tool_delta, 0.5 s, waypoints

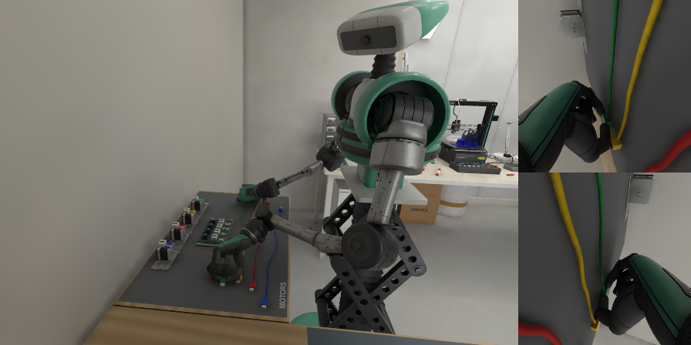R -34 559 1172, 8 60 79, -100 1 9, 4, tips 18 33 105, 18 60 107, 6 44 71, -10 40 63, -21 39 57. L -89 556 643, -9 60 -79, 99 0 -11, 4, tips 16 -33 106, 18 -60 107, 6 -43 71, -10 -40 63, -21 -39 57. Base. Camera 562, 1 34 94, 100 -2 0

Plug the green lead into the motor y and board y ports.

R483503481500506500496t500504498i501494498m500500495r500500495l500501496 L486499480500506501496t503492497i501508497m500500494r500500495l500499496 B500500500
